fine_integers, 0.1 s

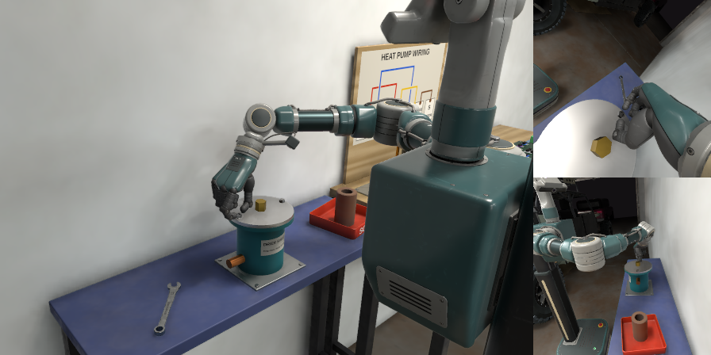R 514 -4 931, -1 0 -100, -22 98 0, 10, tips 17 29 106, 17 65 108, 7 44 74, -10 40 66, -21 39 59. Camera -198 606 1407, 66 -65 -38, -69 -72 2
51358,-364,93057,3485,-31119,59,1045,1737,2893,10583,1743,6517,10787,667,4359,7366,-978,4001,6591,-2121,3874,5907

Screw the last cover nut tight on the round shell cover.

51192,-244,92983,11375,-29185,99,1053,1730,2844,10588,1776,6533,10754,666,4362,7347,-992,3999,6570,-2078,3881,5885
